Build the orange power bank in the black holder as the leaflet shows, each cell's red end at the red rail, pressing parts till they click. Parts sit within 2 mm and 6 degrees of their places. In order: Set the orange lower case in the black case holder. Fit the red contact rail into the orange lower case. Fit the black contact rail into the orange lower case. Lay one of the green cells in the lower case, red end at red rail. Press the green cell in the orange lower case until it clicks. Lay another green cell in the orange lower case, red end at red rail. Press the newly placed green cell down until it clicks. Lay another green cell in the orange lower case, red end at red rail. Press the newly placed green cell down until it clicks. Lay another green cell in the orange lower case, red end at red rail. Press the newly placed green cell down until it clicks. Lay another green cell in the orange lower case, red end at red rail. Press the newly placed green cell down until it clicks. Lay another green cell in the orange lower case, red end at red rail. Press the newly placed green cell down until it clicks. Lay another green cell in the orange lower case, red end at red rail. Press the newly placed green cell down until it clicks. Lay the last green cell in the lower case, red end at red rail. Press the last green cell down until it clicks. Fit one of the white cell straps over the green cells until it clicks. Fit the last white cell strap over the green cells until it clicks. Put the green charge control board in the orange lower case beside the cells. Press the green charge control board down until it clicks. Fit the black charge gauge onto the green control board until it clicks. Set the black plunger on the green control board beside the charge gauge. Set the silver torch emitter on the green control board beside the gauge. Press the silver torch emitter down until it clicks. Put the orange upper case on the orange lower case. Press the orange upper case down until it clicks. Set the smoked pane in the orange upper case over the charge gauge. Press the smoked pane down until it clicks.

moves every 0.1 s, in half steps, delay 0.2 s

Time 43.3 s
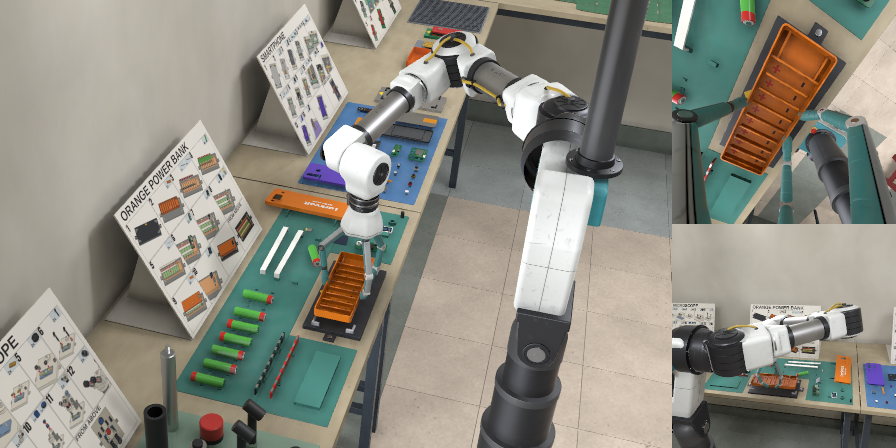C533 R527795644500600499596500473070t500434698i524518698m480518697e576693711

hold
hold
hold
hold
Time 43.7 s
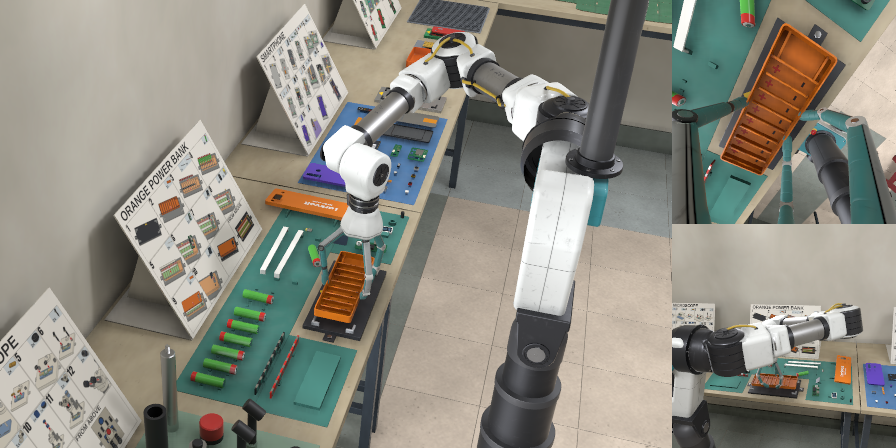C533 R527795644500600500596500473070t500434698i524518698m480518697e576693711

hold
R505506496498500501500
R508514494
R509518496
R505514496
R502512496500500500500
R500512497
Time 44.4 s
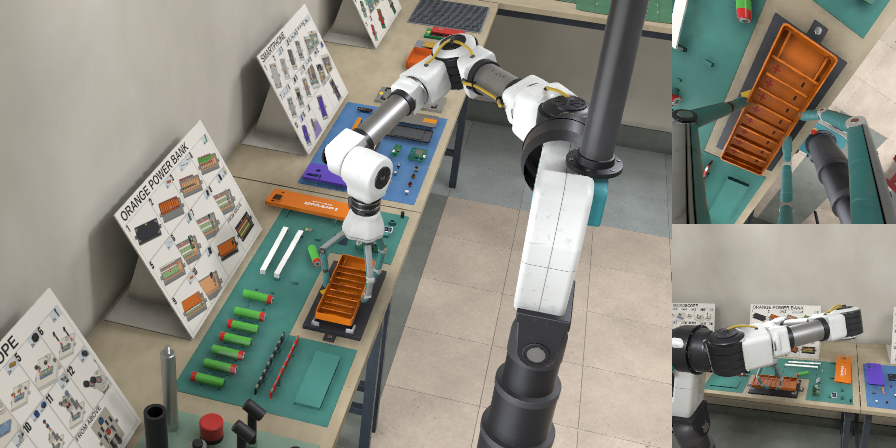C533 R528798643500600500596500473070t500434698i524518698m480518697e576694711

R500512497
R500508497
R500504497
hold
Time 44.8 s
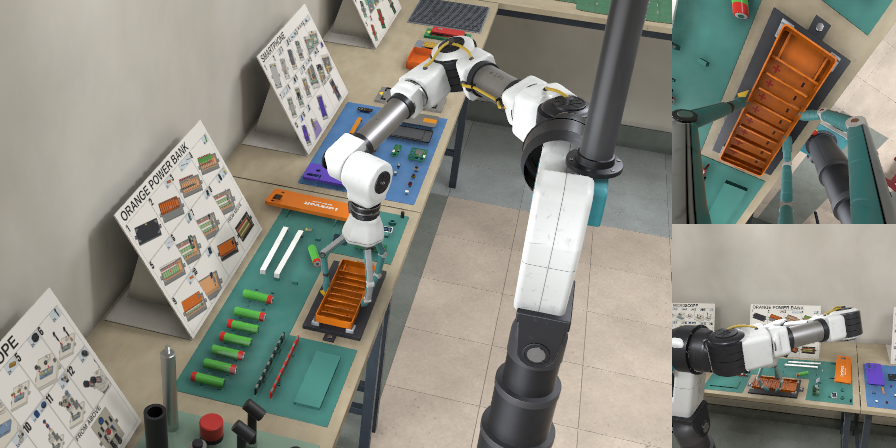C533 R528800643500600499596500473070t500434698i524518698m479518697e576695711

hold
Rt500518500i501494500m500491499
Rt500501500i500500501m500500501
Rt500499500i501500500m499500500
R503500498t500498500i502500500m498500500
Rt500499500i503500500m497500500
hold
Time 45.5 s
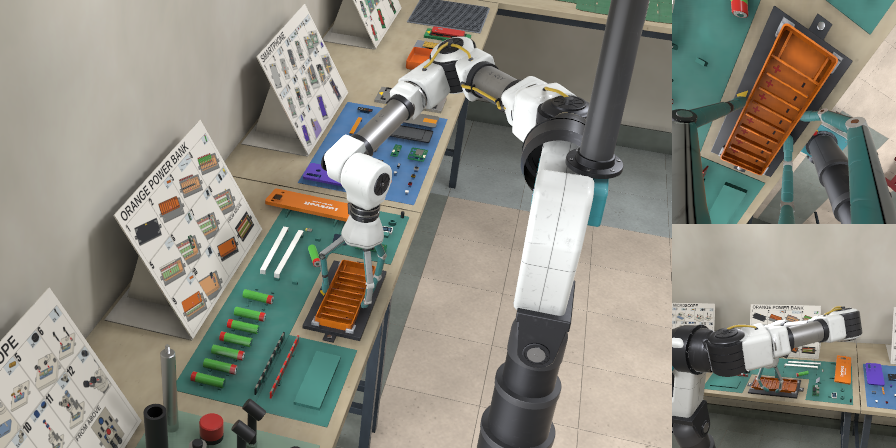C533 R528801643500600499596500473074t500431698i524520698m479520697e576695711

R500498497t500496500i508502500m492502500
R499498498t500491501i522508501m481506501
R496498498t500488501i536515500m473511501
R496498501t500492501i539517499m473511501
R496498501t500498501i531514498
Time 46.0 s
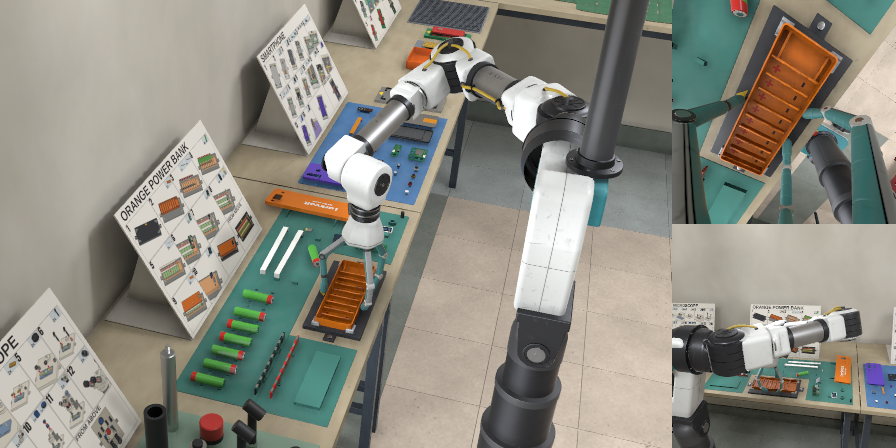C533 R528801643500600500596500473098t500423699i538525698m464524698e576695711

R496498501t500503500i506503500m489504500
R496498498t500504500i490496502m494502500
R496498498t500504500i490496502m499501500
R496498498t500508500i492497501m501500500
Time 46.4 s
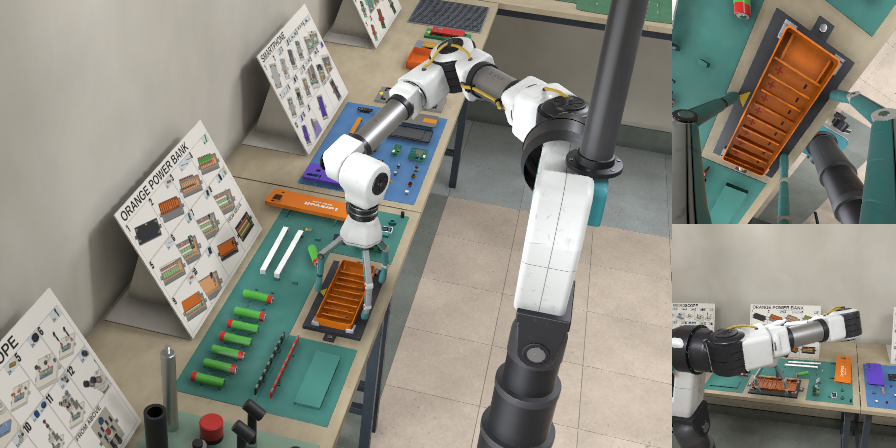C533 R527801644500600499596500474139t500420699i570539698m441534699e576696711

Rt500506500
Rt500506500i495497500
Rt500507501i491495501m508495501
Rt500518501i478487501m522487501
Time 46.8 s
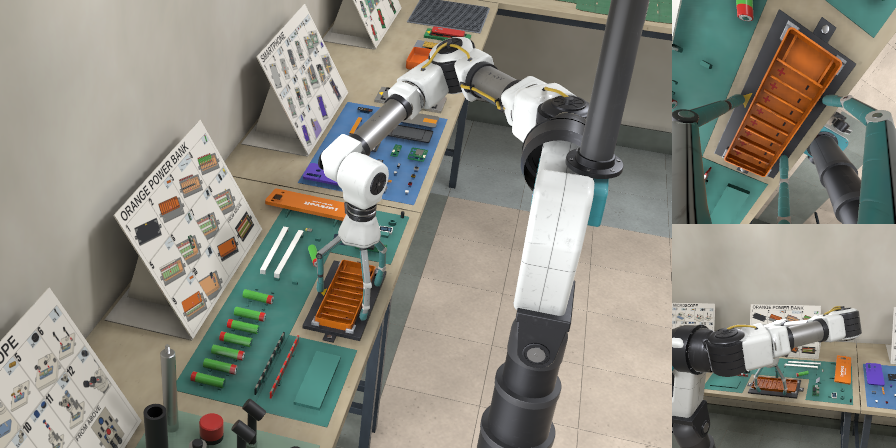C533 R526801644500600500596500473128t500428699i561536699m441534699e575695710

Rt500524500i470482499m530483499
R498486494t500511499i487492500m511493500
R496462488t500506499i501497500m501495499
R481448464t500515499i501493500m502490499e474478489
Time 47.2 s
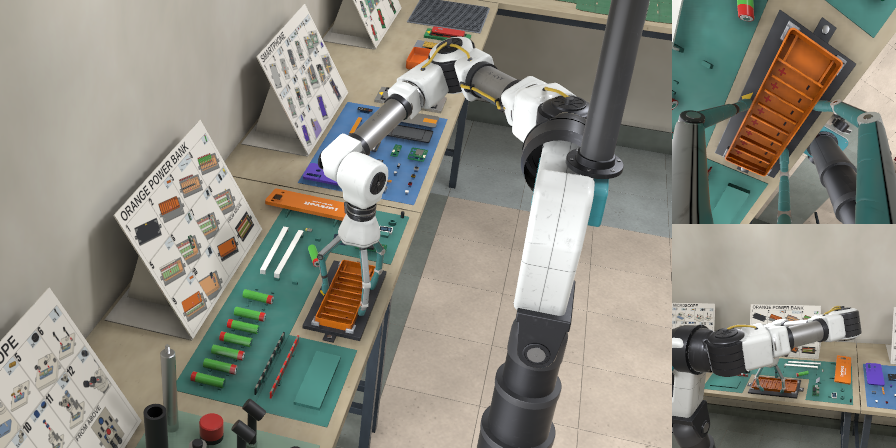C533 R526800644500600500596500473091t500441700i540527699m460527700e575695710

R459452429t500524498i486484497m514482496e434480469
R439470396t500533496i472477494m522474494
R424484372t500531496i474478494m510471496
R416496363t500526497i481487496m507475498
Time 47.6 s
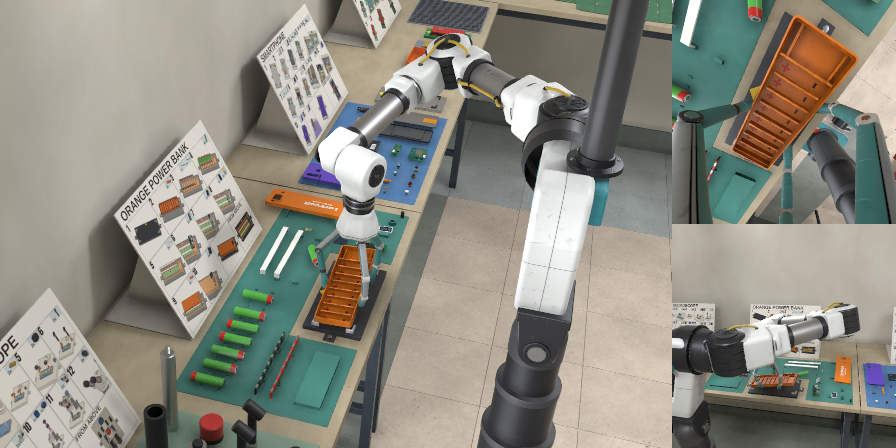C533 R523793638500600500596500473078t500445699i536523699m477530696e566692706

R415500358
R416504363t500535494i483491495m510459496e395514401
R425500371t500540493i489492496m515466494
R435496384t500539493i496495499m515467493
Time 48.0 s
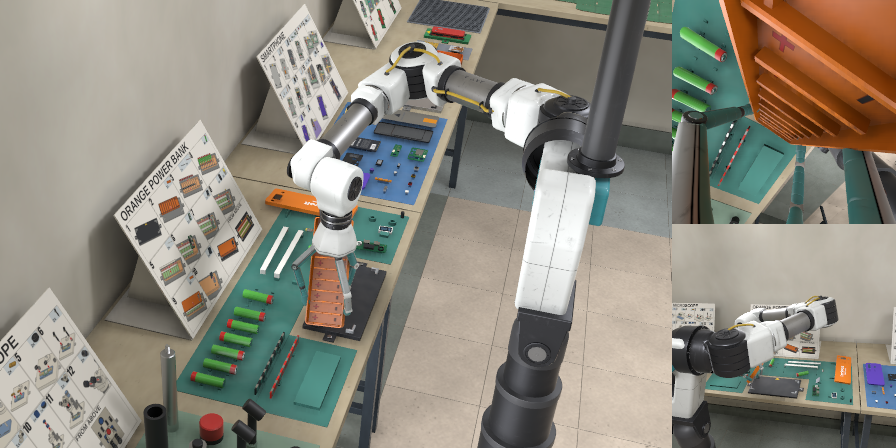C533 R509792615500600500596500473054t500449699i512508694m490534694e544695688

R443498395
R451502412i497496499m509465494
R465508434
R479510458m508463494
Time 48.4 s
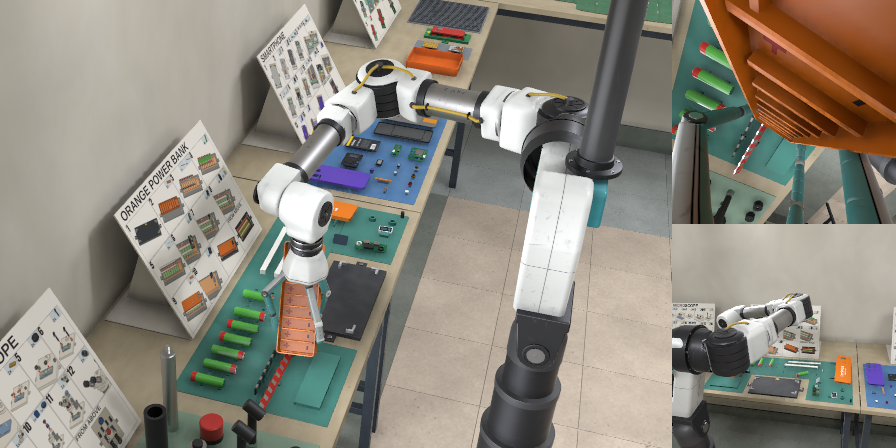C533 R497792595500600500596500473050t500451699i509505693m495536693e532697672

R490510477
Ri495496498m504459496
Ri493496497m502457496
Rm501456497
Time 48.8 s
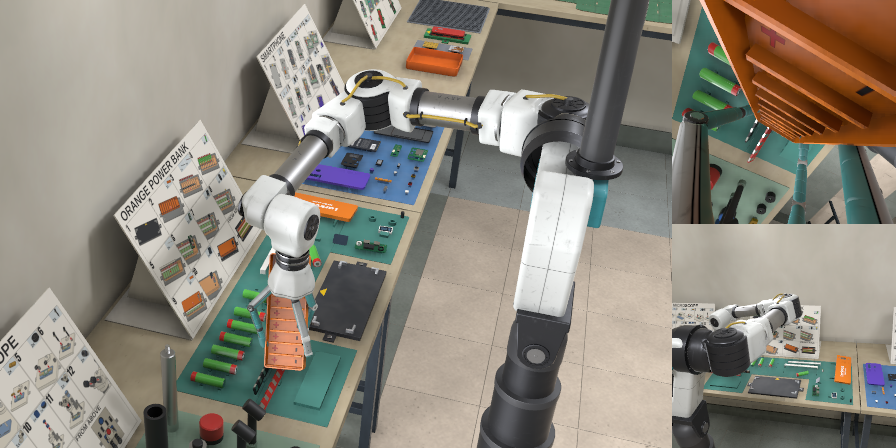C533 R494793589500600500596500473051t500454698i510504694m500538691e529698667

Rm500455497
Ri493497498m500454497
R503506500m499453496
hold
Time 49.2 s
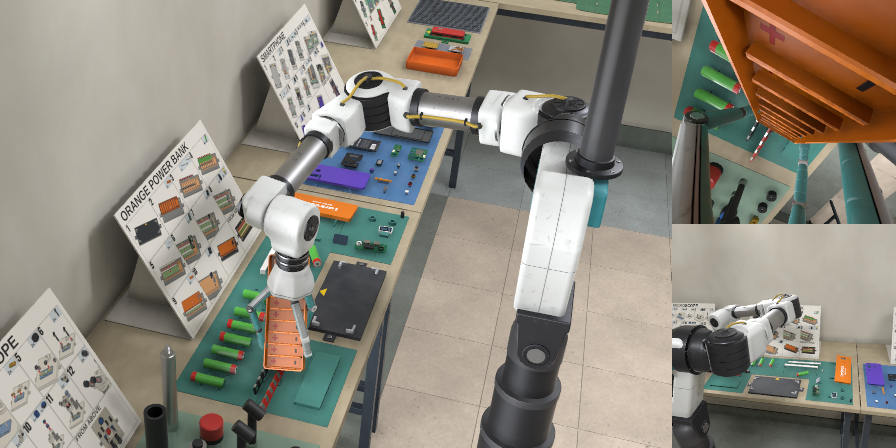C533 R493793588499600499596500473050t500454698i510504693m500539691e529698667

Ri494498498m499451496
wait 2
R503502500i495498498m498450495
R503496500
R503486500i495499498m498448495
R504476502500500500500
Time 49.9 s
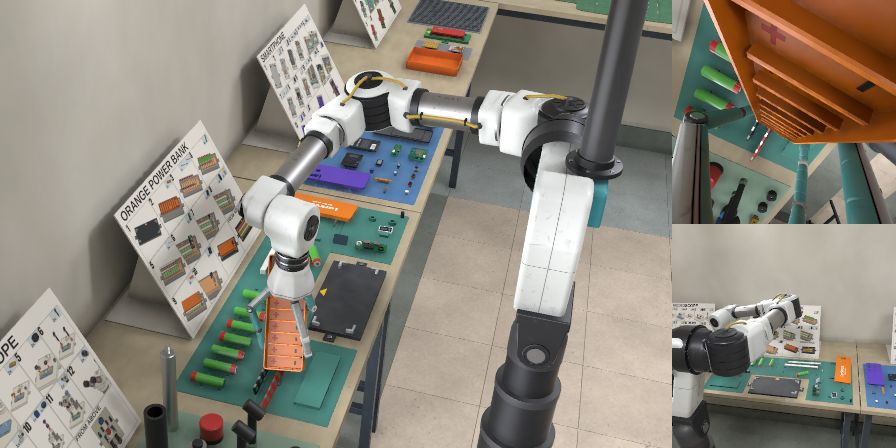C533 R493792588499600499596500473050t500454698i510504694m500539691e529698667

R508474511493502500500
R514478525486504501500i495499499m497446495
R523486543477508502500
R529488555470512503500i496500499m496445495
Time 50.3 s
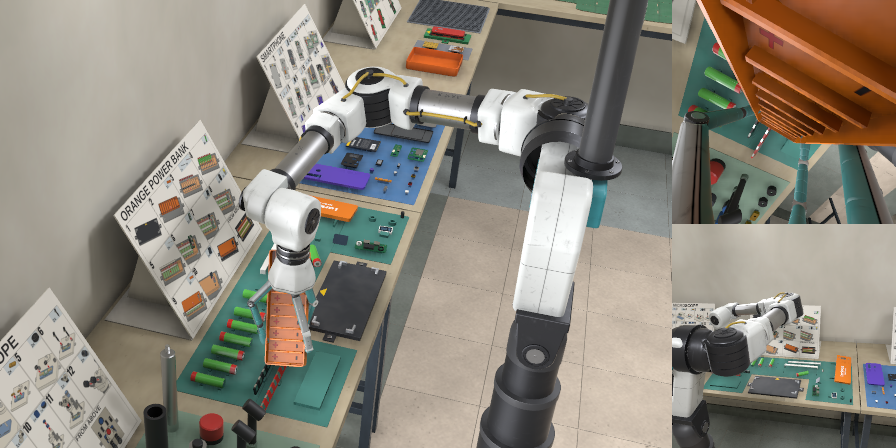C533 R494789590499600495596500472051t500455698i510505694m500539691e532697672

R535488566462516503500
R538488574457516503500e627526625
R542494579453518501500
R544498582450518500500
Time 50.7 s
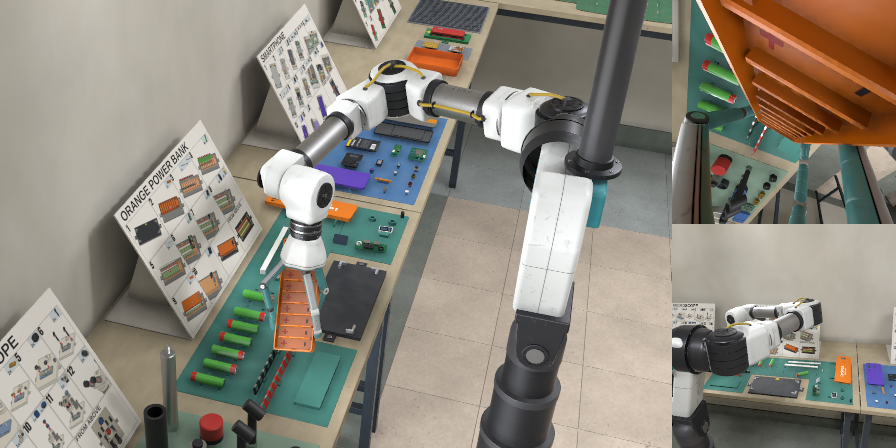C533 R499787599496597475594495465051t500455698i510506694m500539691e548701692

R546508583448518497500
R544512585448516497500
R542520581449516496500
R539524578452516496500i495499498m495444495
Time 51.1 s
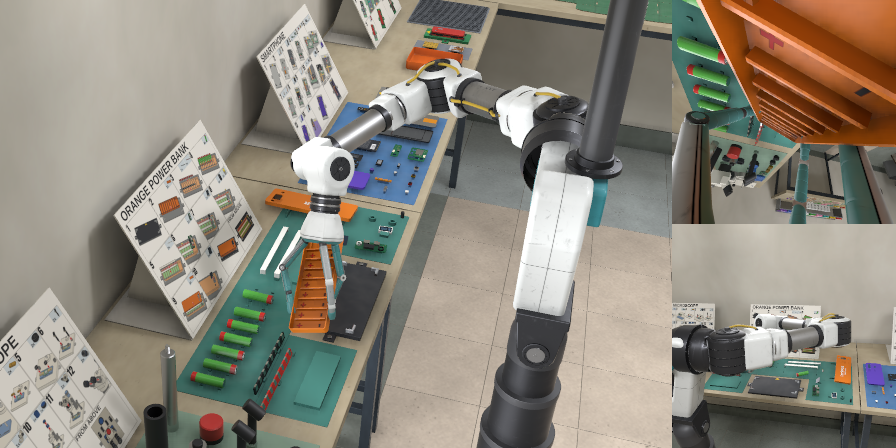C533 R507787612494585447589481459051t500455698i510506694m500540691e576708709

R536526571455514497500
R533526563460512497500
R527522552468510497500
R522518539475506496500
